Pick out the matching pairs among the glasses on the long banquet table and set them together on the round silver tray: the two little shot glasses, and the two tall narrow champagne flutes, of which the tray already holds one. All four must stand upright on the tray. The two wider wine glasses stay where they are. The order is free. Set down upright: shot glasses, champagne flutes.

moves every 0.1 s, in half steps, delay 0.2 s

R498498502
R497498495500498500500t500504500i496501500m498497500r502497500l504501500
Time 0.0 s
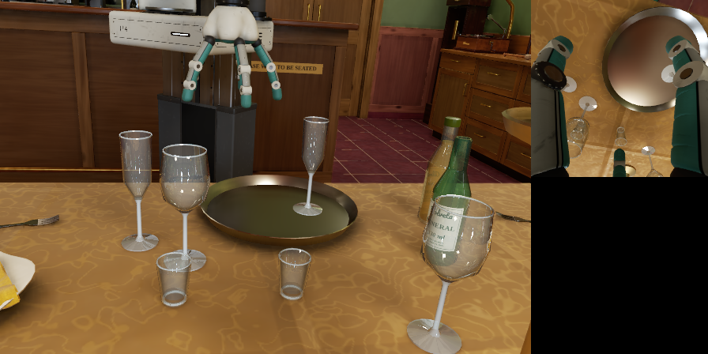C520 R484533460500600500585500448158t500410647i585472647m553573647r447573647l415472647e454394521

R496498480500494500500t500507500i493502500m496494500r504494500l507502500
R493498461500488500500t500510500i491503500m494492500r506492500l509503500
R490498439500482500500t500510500i490503500m494491500r506491500l510503500
R487496425500478500500t500509500i490504500m494491500r506491500l510504500
R486496419500476500500t500507500i490504500m494491500r506491500l510504500
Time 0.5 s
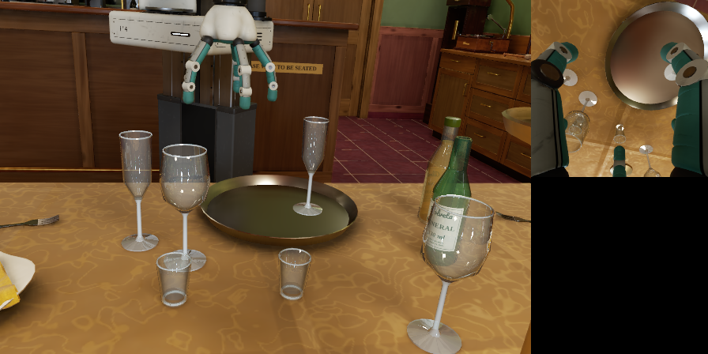C520 R483532453500600500589500454146t500419647i577475647m548566647r452566647l423475647e454396518

R486496419498474500500t500505500i490504500m493491500r507491500l510504500
R486496419498474500500t500505500i490503500m493491500r507491500l510503500
R486496421498474498500t500506500i489503500m493491500r507491500l510503500
R486496419498472498500t500507500i489503500m493491500r507491500l511503500
R486494419500472500500t500508500i489503500m493491500r507491500l511503500
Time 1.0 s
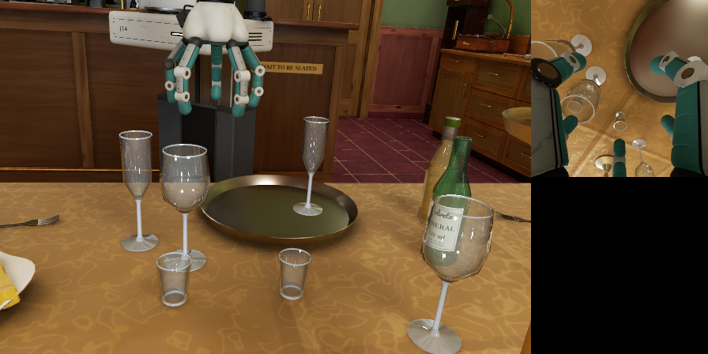C520 R480532430500600500597500476117t500429647i563480647m538553647r462553647l437480647e454403506

R486494421500472500500t500509500i489504500m493491500r507491500l511503500
R488496421498472500500t500509500i491503500m497496500r503496500l510503500
R486496421498472500500t500509500i495502500m497496500r503496500l505502500
R486502421498470500500t500509500i496501500m498497500r502497500l504502500
R487512423498470500500t500505500
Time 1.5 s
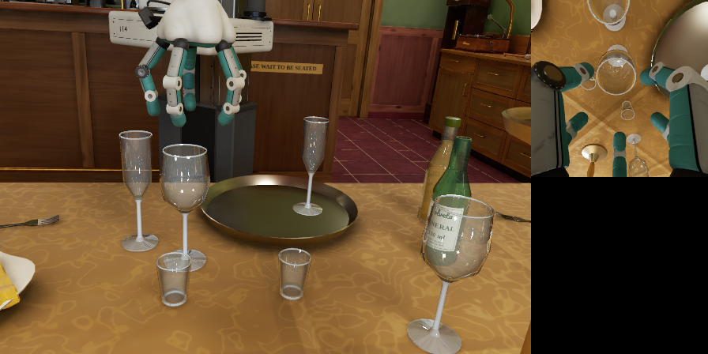C520 R476531407500600501600500504091t500442647i548484647m530542647r470542647l452484647e454414492

R488528431498474500500t500505500
R491546441498478498500t500502499i497501499m498497499r502497499l503501499
R492562455498482498500t500507499i491503498m494492498r506492498l509503498
R493572471498488500500t500502500i500500499m500499500r500499500l500499500
R496578484498494500500t500502500i502499500l498499500
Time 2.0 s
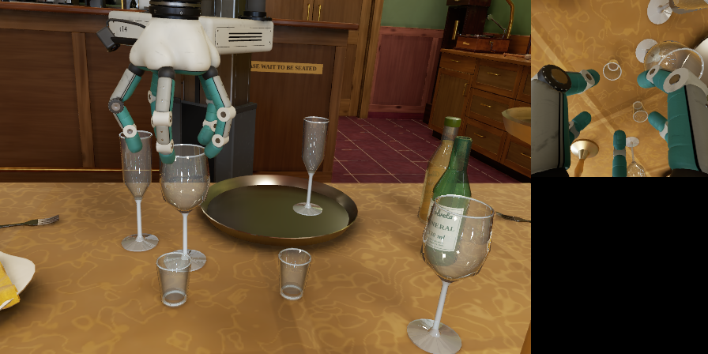C520 R473539387500600500596500529080t500450647i544485647m528538647r472538647l456486647e453432479

R499580494m503504501r497504501
R500580500
R500576502
R501562504
R499542504500498500500
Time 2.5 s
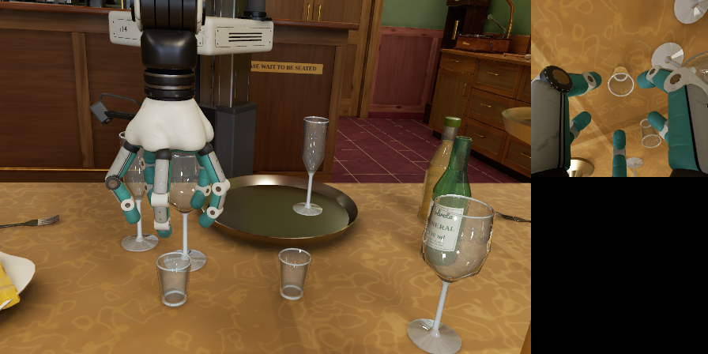C520 R472562383500600500594500533078t500453646i544485646m528538647r472538647l455485646e454449472

R498522502
hold
hold
hold
hold
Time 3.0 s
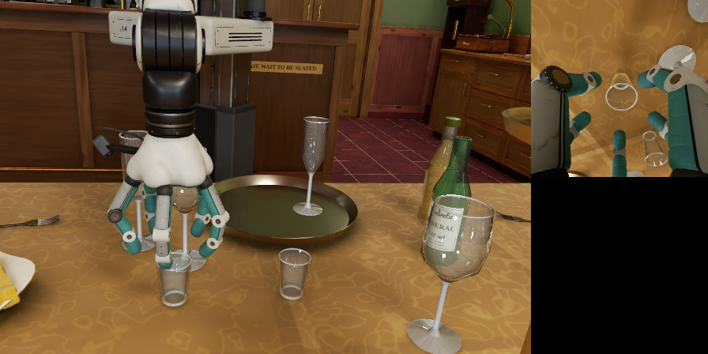C520 R472571383500600500594500534078t500453646i545485646m528538647r472538647l455485646e454456470

hold
R499494506
hold
hold
hold
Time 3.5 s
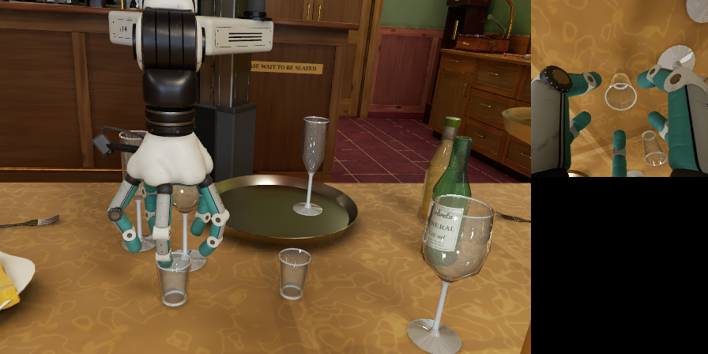C520 R472570383500600500594500534078t500453646i545485646m528538647r472538647l455485646e454456470

R499512504t500501500i499501500m499498500r501498500l501501500
R499528506t500505500i496502500m497496500r503496500l504502500
R501536506
R501534504t500505500i496501500m497496500r503496500l504501500
R499530504t500505500i496501500m497496500r503496500l504501500
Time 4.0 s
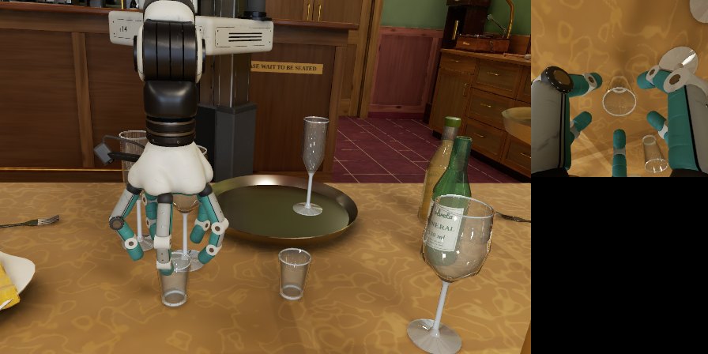C520 R472574384500600500594500534073t500455646i543486646m526536647r474536647l457486646e454457469

R498524502t500505500i496501500m497496500r503496500l504501500
R499518504t500505500i496501500m497496500r503496500l504501500
R501512504t500505500i496501500m497496500r503496500l504501500
R500506502t500505500i496501500m497496500r503496500l504501500
Rt500504500i496501500m497496500r503496500l504501500
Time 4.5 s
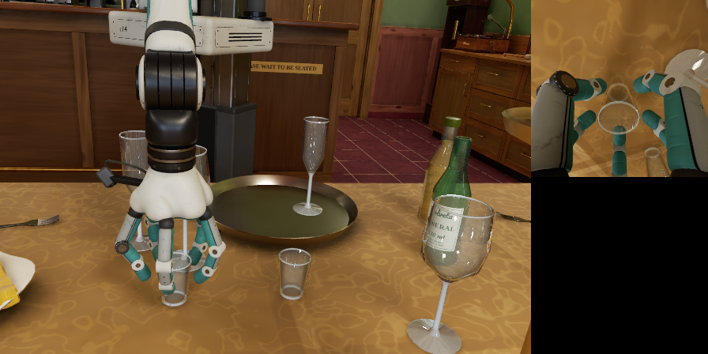C520 R472582384500600500594500534059t500463646i537488646m522531647r478531647l462488646e455464468

R498498502t500504500i496501500m497496500r503496500l504501500
Rt500504500i496501500m497496500r503496500l504501500
Rt500504500i496502500m497496500r503496500l504501500
Rt500504501i496502501m497496500r503496500l504501501
Rt500504501i496502501m497496500r503496500l504502501
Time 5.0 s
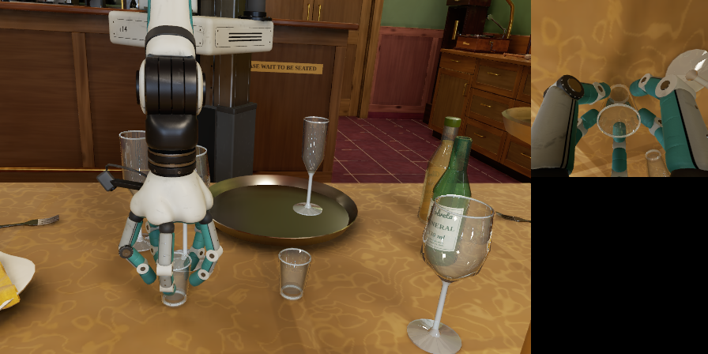C520 R472583384500600500594500534045t500469646i532489646m518525647r482525647l468489646e455465468

Rt500505500i496501500m497496500r503496500l504502500
Rt500502500i494502500m497495500r501499500l506502500
R499496504t500501499i494502499m499499499l506502499
R499486504i495502500l501500500
R500472502t500503499i499500500m498498499r501498499l503501499
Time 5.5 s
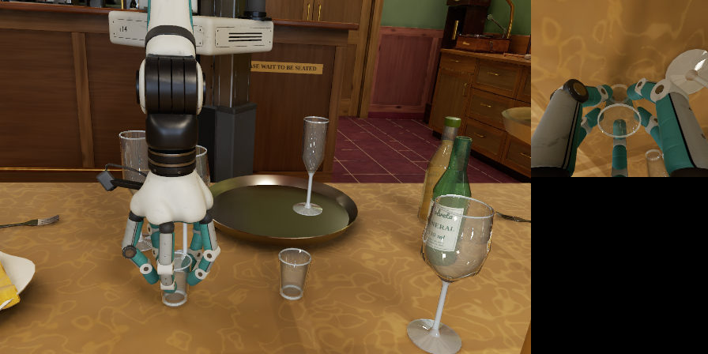C520 R472583384500600500594500534038t500473648i526492647m516521648r484522648l473491647e455465468

R500454502t500509496i491502496m492490495r507490495l511503495
R499442504t500515494i483505491m488483491r512483490l520506490
R498444502t500519491i478507487m485479486r515479486l525507486
R498460502m487482488r513481488l526505486
R498480502i483505490m489486490r510482489l527502486
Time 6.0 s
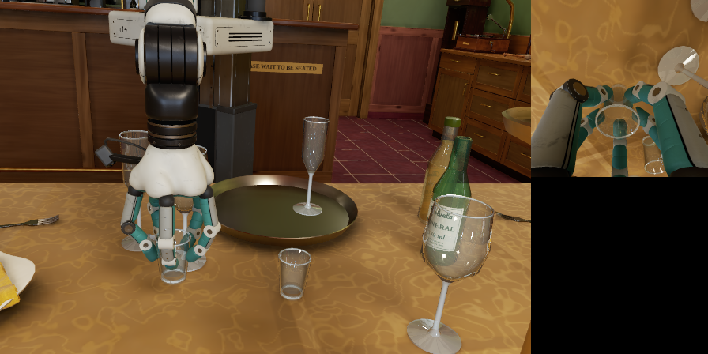C520 R472573384500600500594500534032t500473647i522493646m513518646r486520646l473494647e455457469

Ri484504492m490488493r508483491l527498487
R500496502m491490493r507483491l528496487
hold
R499494504i485503492m491490493r506482491l529495486
R499482504
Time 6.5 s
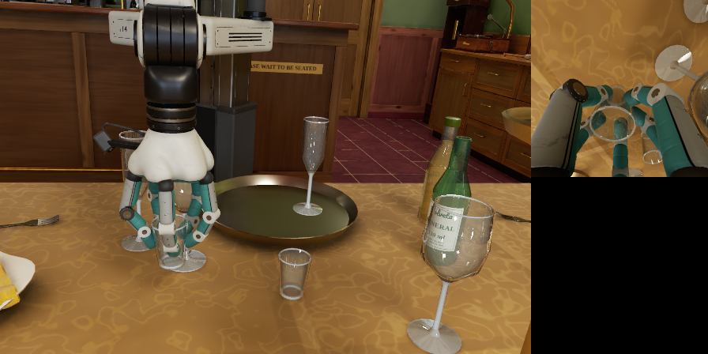C520 R472569384500600500594500534029t500473647i520494645m511514644r488519645l472496647e454454470

R500464502t500520490m491491494l529494486
R505438503
R513420503500498500500m492492494r506483491l530494485
R543426500498494500500
R574446500498488500500m492493495r505483491l531493485
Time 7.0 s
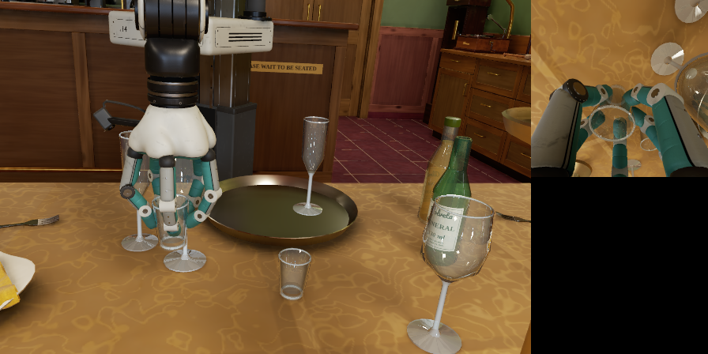C520 R473559384500600500594500534029t500472648i519494644m510514644r488518645l472495647e454449472

R592474508500484500500
R595502521500484498500m493494496r505484492l531493485
R581518549500486498500
R562522574500486500500t499521489i486502493m494494496
R546524592498486500500
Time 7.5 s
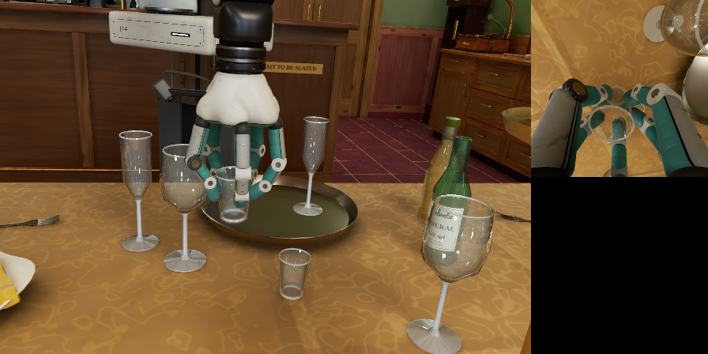C520 R495552386500600499589500545029t500472648i519494644m510515644r487518645l471494647e463447475

R533528599500488498500
R525528601500490498500t499521489i486501493m495495497r505484492
R519528600500490500500
R517530601500488500500
R517534601500488500500t499522488i486500493m496495497l531494484
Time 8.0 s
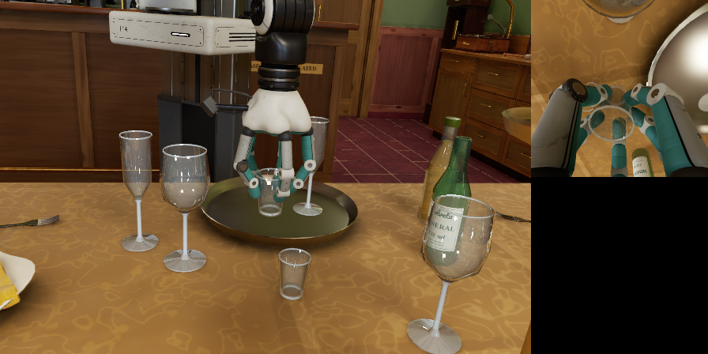C520 R506560412501600498583500555029t500472647i519494644m510515644r486518645l471494647e470434483

R516540599502488500500
R515546591502488500500t499522489m496496498r504484492
R512552571500490500500t499522489i487499494
R507556550500494500500t499522488l531495484
R501548524t499522488m497497498
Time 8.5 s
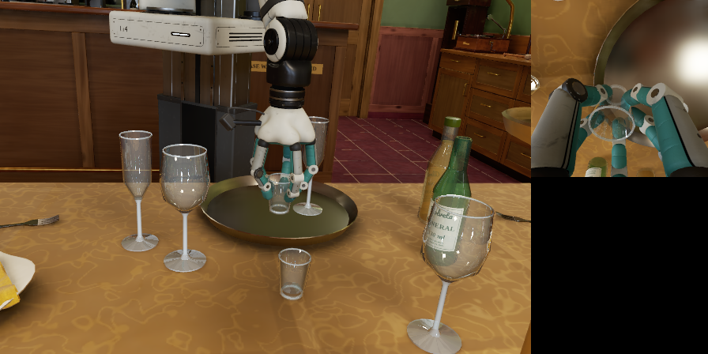C520 R511572438501600499576500564029t500472647i519494644m510515645r486518645l471494647e476428490

R500534508t499522488
R500520500t499522488i487499494
R498512502t499522488
R498504502t499522488i487498494
Rt499522489
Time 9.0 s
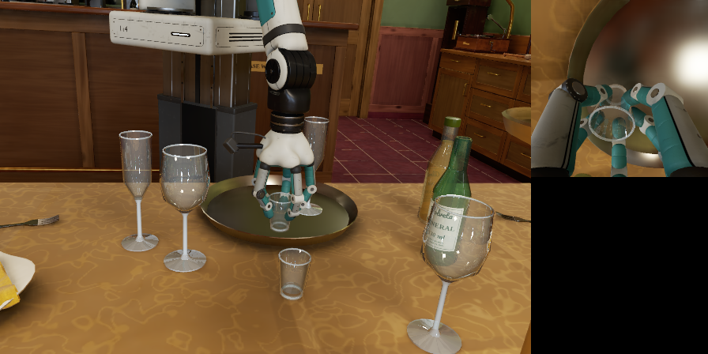C520 R512583442501600499575500566029t500472647i519494644m510515645r486518645l471494647e481434489

Rt499522489m497498499
Rt499522489i487498494
Rt499522489
Rt499522488
Rt499512495i493499497m499499499r502492496l516501493
Rt500500501i499500500m500499500r500499500l501500500
R498500500t500499500i501500500m500501500r500501500l500499500
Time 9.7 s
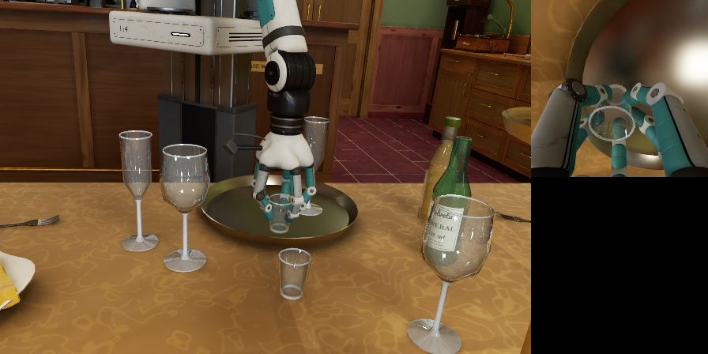C520 R512583442501600499575500566029t500472647i519493644m510515645r486518645l471494647e481434489

Rm501501500r499500500l500499500
Rt500500499i501500500r499500500l500499500
Rt500499500i501499500m501501500r499500500
Rt500496499i505498500m503504500r497504499l497497499
Rt500492499i511496501m508511501r494509500l494494499
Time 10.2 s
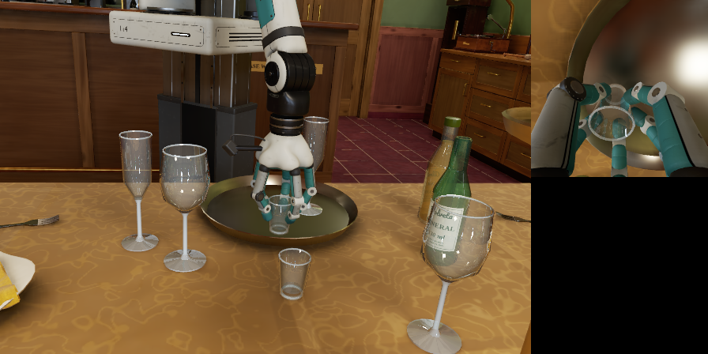C520 R511583442501600499575500566033t500469648i521493645m511516645r485519646l469494648e481435488

R500492502t500489498i514496501m511514501r492511500l491493498
R500482502t500490499i515495501m511515501r492512501l490494499
R500466500t500490500i514496501m510513501r492511501l490496500
R499450496i511497501m507510501r494509501
R502444475500502500500m505506500
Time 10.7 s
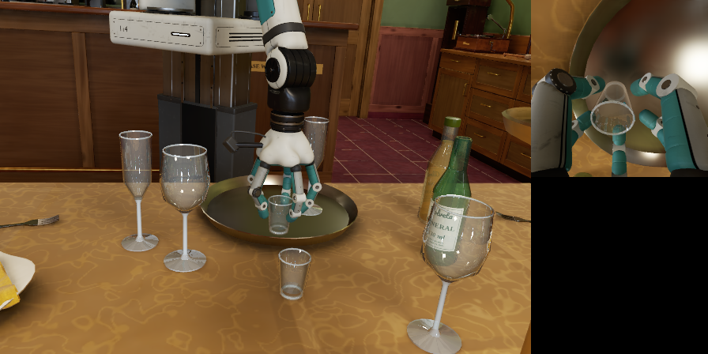C520 R512581442501600499575500566062t500458646i535488646m522530646r477531646l460487646e480433489

R508448445500504500500t500499500i504499500r498503500l499499500
R509460422500506500500
R511476411500508500500
R510486408500508500500
R507488406500508500500
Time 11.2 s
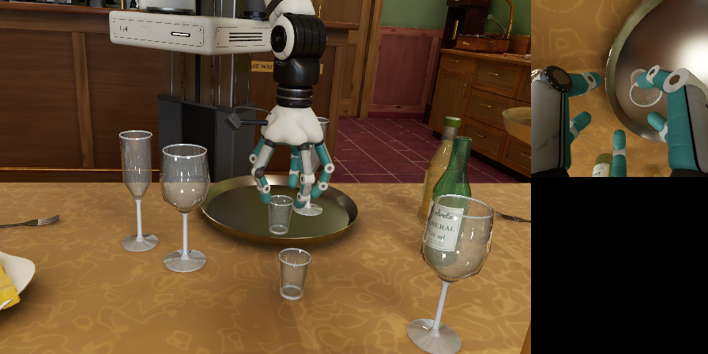C520 R513569428501600499578500563078t500453646i544486647m528538646r472538647l455485646e477430489

R505488406498508498500
R502490407498506498500
R498494412498506500500
R496502421498506500500
R497512443498506498500
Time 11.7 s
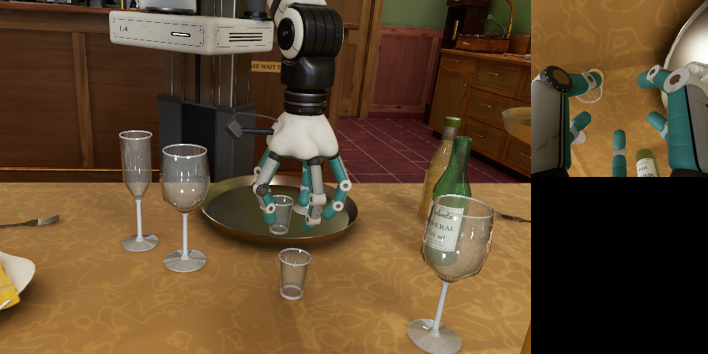C520 R515566401501600499582500557078t500453646i545486647m528538646r472538647l455485646e475446480

R499520476
R499516496
hold
hold
hold
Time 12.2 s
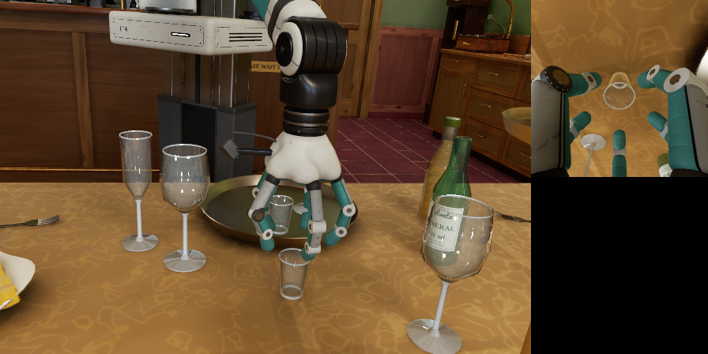C520 R514570391501600499584500555078t500453646i545486647m528538646r472538647l455485646e474462475

R498512502t500503500i497501500m498497500r502497500l503501500
R498528502t500505500i495501500m497496500r503496500l504502500
R500536502l504502500
R501534504t500505500i495501500m497496500r503496500l504502500
R499530504t500505500i495502500m497496500r503496500l504501500
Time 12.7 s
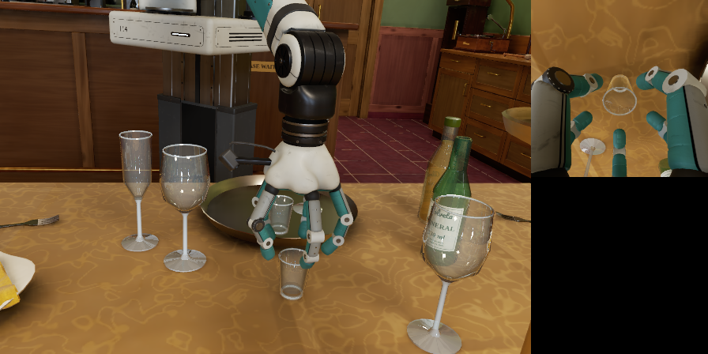C520 R514575391501600498584500555071t500456646i542486647m526536646r474535647l458486646e475465475

R499524504t500505500m497496500r503496500l504501500
R498518502t500505500i495502500m497496500r503496500l504501500
R498512502t500505500i495502500m497496500r503496500l504501500
R499506504t500504500m497496500r503496500l504501500
Rt500505500i495501500m497496500r503496500l504501500
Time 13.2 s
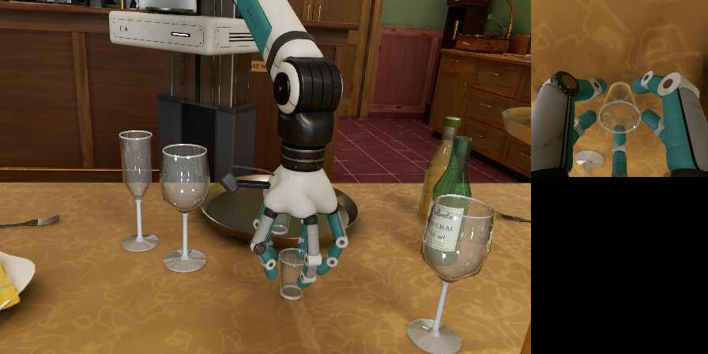C520 R514582391501600498584500555058t500464646i535489647m522530646r478530647l463488646e475472474

Rt500504500i495501500m497496500r503496500l504501500
R498498502t500504500i495501500m497496500r503496500l504501500
Rt500504500i495502500m497496500r503496500l504501500
Rt500504500i495502500m497496500r503496500l504501500
Rt500504500i495502500m497496500r503496500l504501500
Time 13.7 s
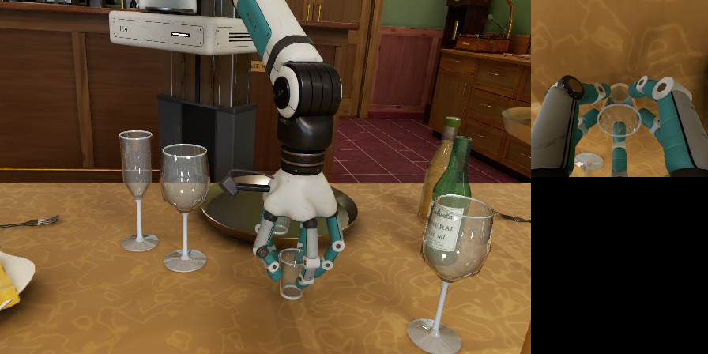C520 R514583391501600498584500555044t500470646i529490647m518525646r482524647l468490646e475473474

Rt500505500i495502500m497496500r503496500l504502500
Rt500499500i498501500m497496500r500500499l504502500
R499494504i500500499m500500499r500500499l504502500
R499486504t500505498i493502497m496495497r505493497l505501498
R498472502t500512495i485505492m491488492r510486493l513504493
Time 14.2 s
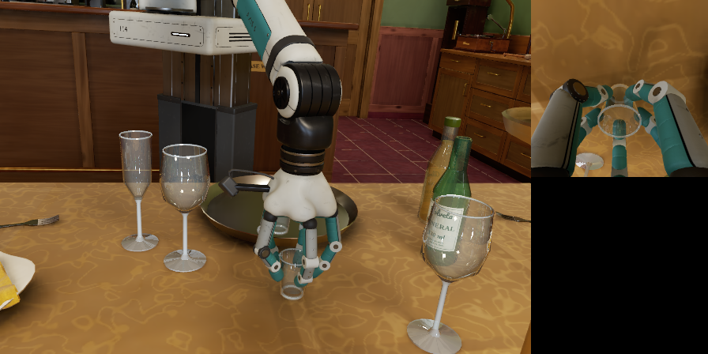C520 R514583391501600498584500555038t500472647i525492647m515521647r484522647l472491647e475473474

R499454504t500514495i482506492m489486492r512484492l516505492
R499440504r511485492
R499446504t500514494i482506491m489486492r512484491l518505492
R499460504t500515493i480507489m488484490r513482489l520505490
R498478502t500517491i478508487m487482488r514480487l522506488
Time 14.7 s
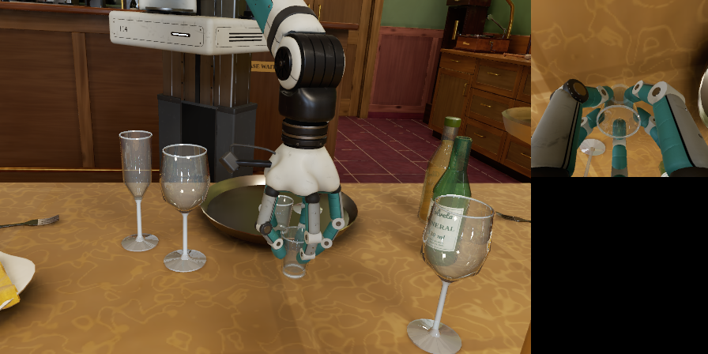C520 R514573391501600498584500555034t500474647i523492646m514520646r485521647l474492646e475465475

hold
hold
Rt500516492i479507488l522505489
R499496506
R495492515
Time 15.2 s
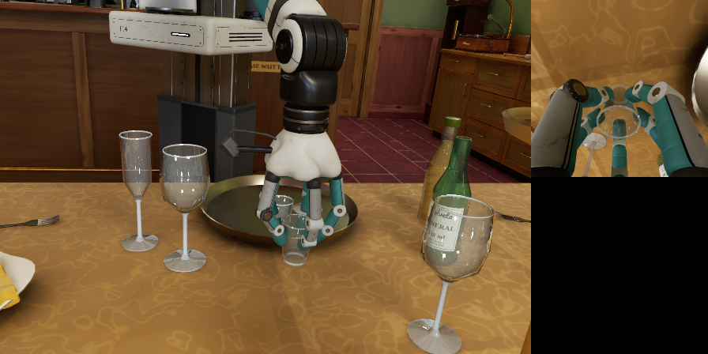C520 R514569391501600498584500555034t500475646i522493646m514520646r485521646l474493646e474461475

R490484529
R485474551500498500500
R480466572
R473460588500498500500
R470460593500496502500
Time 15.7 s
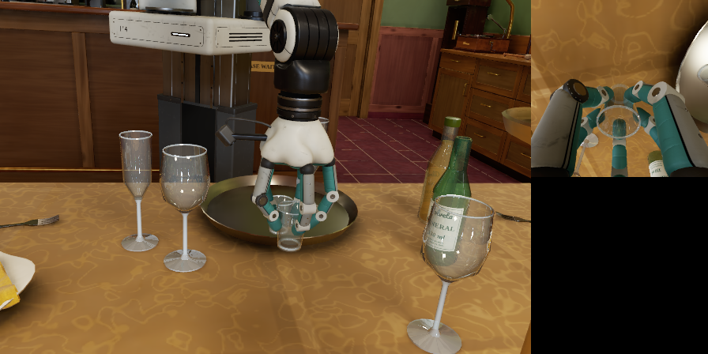C520 R512566399501600498583500555034t500475646i522492646m514520646r485521646l474493646e474451477

R468468595
R467476598502498500500
R463486599502498500500
R461498599
R460516593500498502500i479508488m487483489r514479487l522504489
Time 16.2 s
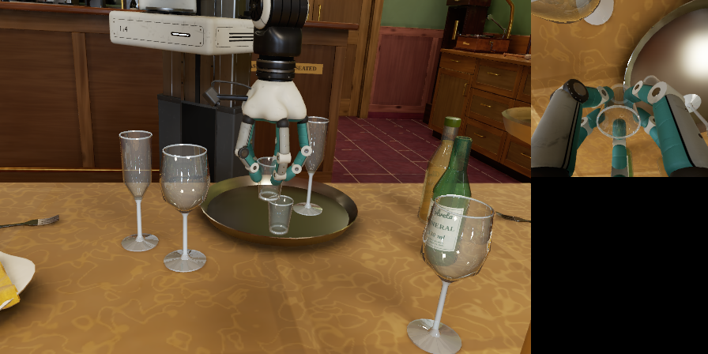C520 R504558425501600498582500557034t500475646i522492646m514520646r485521646l474493646e470425489

R458534587
R461550581
R465562570502500500500
R474566549
R484564528
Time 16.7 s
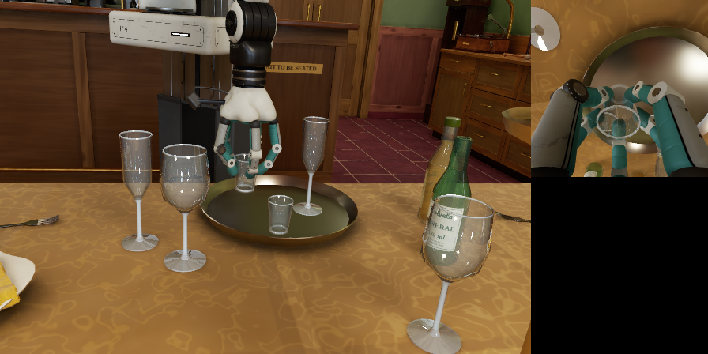C520 R493567449501600498581501558034t500475646i522493646m514520646r485521646l474492646e468416496

R492548512
R497532505
R500520502
R500512502
R498504502
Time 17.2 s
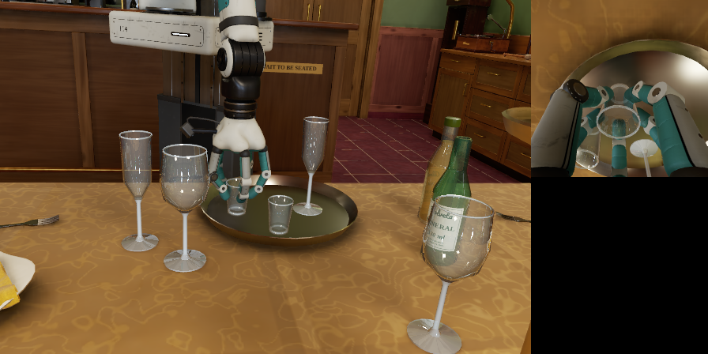C520 R490581454501600499581500558034t500475646i522493646m514520646r485521646l474492646e471424490

hold
hold
hold
Rt500509496i489504495m493491495r508489494l511502495
R500500502t500499500i499500500m500499500r500499500l501500500
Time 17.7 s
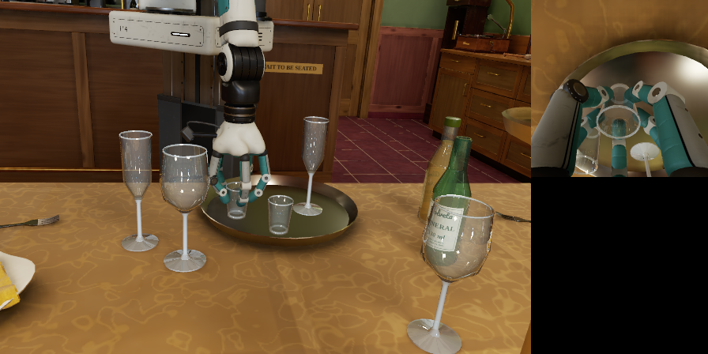C520 R490582454501600499581500558034t500475646i522493646m514520646r485521646l474492646e471425489

Ri501500500m500501500r500501500l499500500
Rm500501500r500501500
Rt500500499i500500499m500501499l500500499
Rt500499499i501500499m501501499r499500499l500499499
Rt500495500i505498500m503504500r497504500l496498500
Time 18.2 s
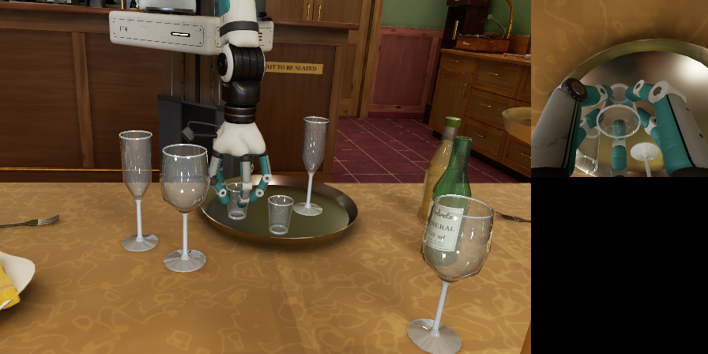C520 R490582454501600498581500558038t500472647i524492647m515521647r484522647l472492647e471425489

R498496502t500491500i511496500m506507500r494508499l491496500
R498486502t500488500i512496500m507509500r493510499l488495500
R498470500t500489500i513496500m508510500r493510500l488496500
R494448499500504500500t500489500i512496500m508510500r494509500l489496500
R488428494500510500500t500490501i512496501m508510501r494509501l489497501
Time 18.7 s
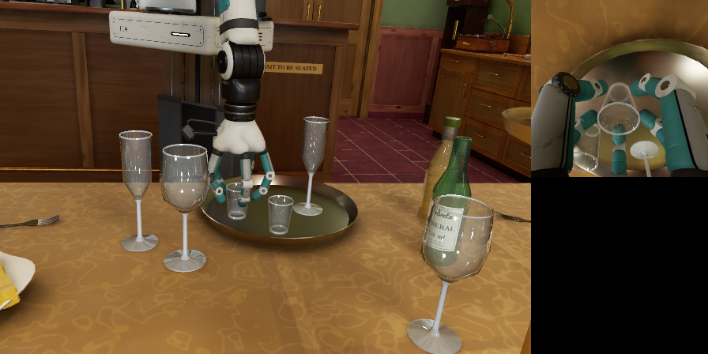C520 R490580454501600499581500558057t500462646i534489646m520528646r478530646l463488646e471425490

R478418486500520500500t500492500i509497500m506508500r495507500
R466414479500530500500l496499500
R461420474500536500500l500499500
R461428474502538500500m501501500l501500500
R461434474502536500500
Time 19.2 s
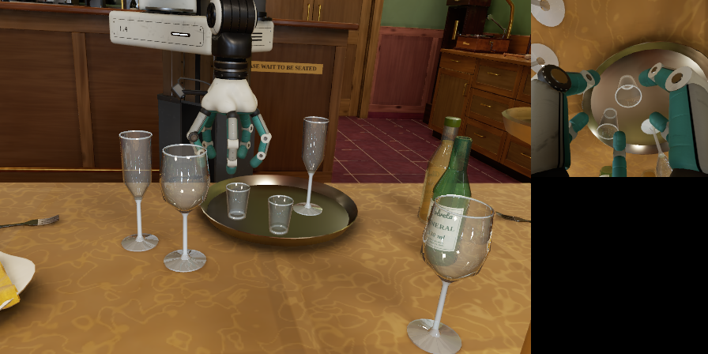C520 R485560450501600498591500542083t500450647i548484647m529540646r471540646l451485647e463411498

R461438474500536502500
R459444472500536502500
R459448472500536500500
R456454471500536500500
R454460467502536500500
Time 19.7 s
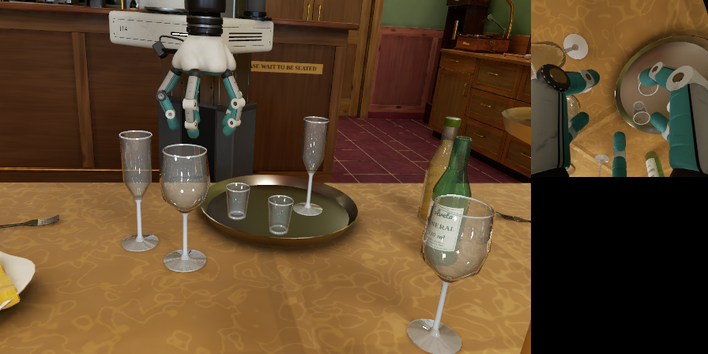C520 R474543442500600499600500508084t500450646i548484646m530541646r470541646l452484647e454403505

R451468466502536500500
R451474464500536502500
R449482464500536502500
R448492463500536500500
R453500466500534500500
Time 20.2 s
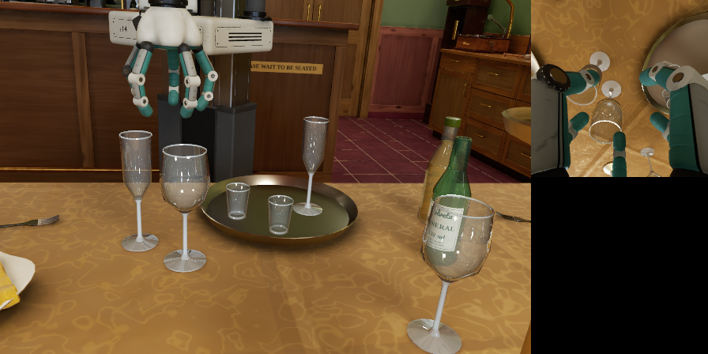C520 R460534432500600500596500473084t500450646i548484646m530541646r470541646l452484647e447401506

R460506470500530500500
R476514483500522500500
R489520496498514500500
R497514503
hold
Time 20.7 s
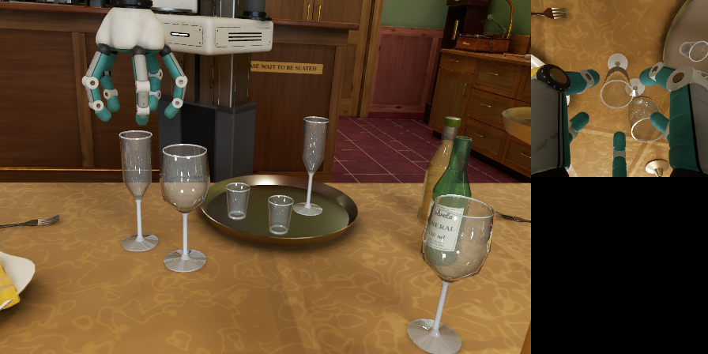C520 R450536424501600500585500448084t500450646i548484646m530541646r470541646l452484647e442405500

hold
R498514502500500500500t500502500i499501500m499499500r501499500l502501500
R498532500t500505500i496502500m497496500r503496500l505502500
R498542500
R498542502t500505500i495501500r503496500l505502500
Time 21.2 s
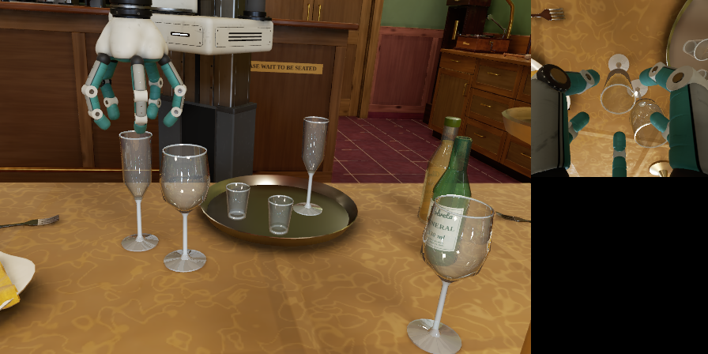C520 R450540424500600500584500446083t500450646i548484646m530540646r471540646l453485647e443406499

R499536504t500505500i495501500m497496500r503496500l505502500
R498530502t500505500i495501500r503496500l505502500
R498522502t500505500i495501500m497496500r503496500l505501500
R500516502t500505500i496502500m497497500r503496500l506501500
R501508504t500505500i496502500m497497500r503496500l505501500
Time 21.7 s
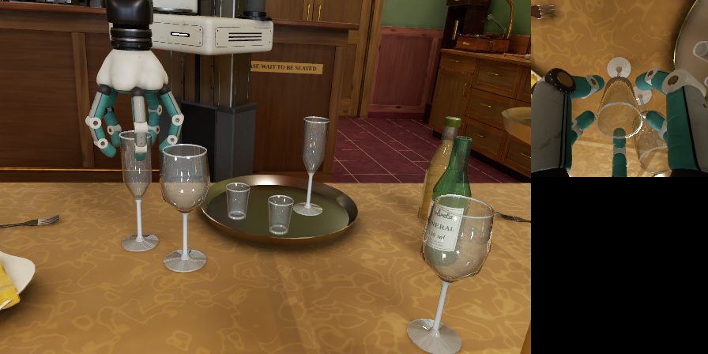C520 R450551424500600500584500446069t500458646i541486646m526535646r475534646l460487647e443412492

R499502504t500505500i496502500m497497500l505502500
Rt500505500i496501500m498496500r503496500l505502499
R498498502t500505500i496501500m498496500l505502499
Rt500505500i496501500m498496500r503497500l505502500
Rt500505500i496501500m497497500r503496500l504501500
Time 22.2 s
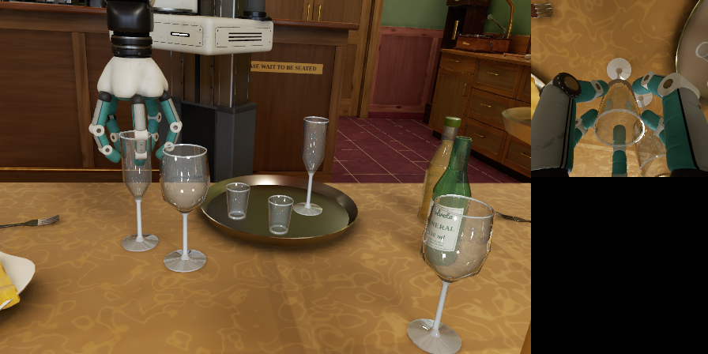C520 R450553424500600500584500446055t500466646i536489646m522530646r479529646l467489647e443413491

Rt500505500i496501500m497497500l504501500
Rt500505500i496501500m497497500r502496500l505501500
Rt500499500i496501500m498496500r499500500
R500496502i496501500m498496500l499500500
R500488502i496502500m501500500
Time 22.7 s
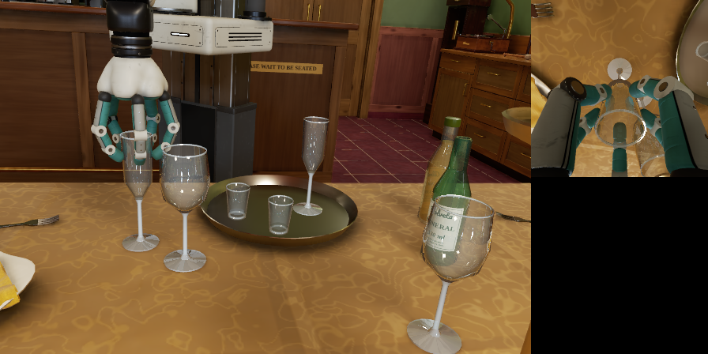C520 R450553424500600500584500446046t500471647i530490646m519526646r481526647l472491647e443413491

R498474502i496502500
R499454504t500501500i499500500m499499500r501500500l502501500
R499440504t500507497i492502496m493492496r506492496l511503496
R498446502t500513495i484505492m488484492r511485493l519506492
R498460502t500517492i478507488m485480488r514480489l525508487
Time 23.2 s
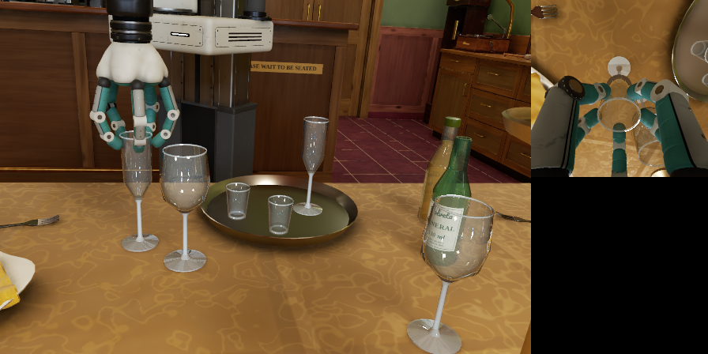C520 R450546424500600500584500446048t500469647i527491647m519526647r480527647l470491647e443410494

R500478502m486481489
Ri480508489
hold
R498498502r512481490
hold
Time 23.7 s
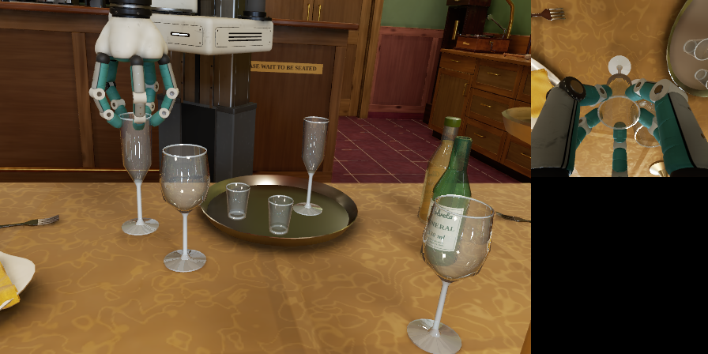C520 R450539424500600500584500446043t500472646i525491646m517523646r482525646l472491647e442406499

hold
R498510502
R498524502
R500528502
R500524502
R499518504
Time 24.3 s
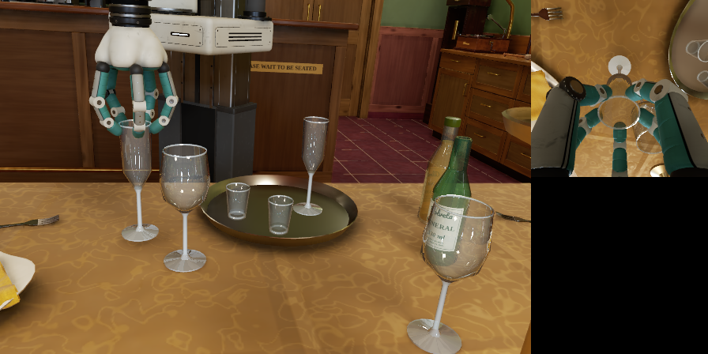C520 R450543424500600500584500446043t500472646i525491646m517523646r482525646l472491647e443408497

R499510504
R498504502
Ri481509490m487481489r511481490l524507487
hold
hold
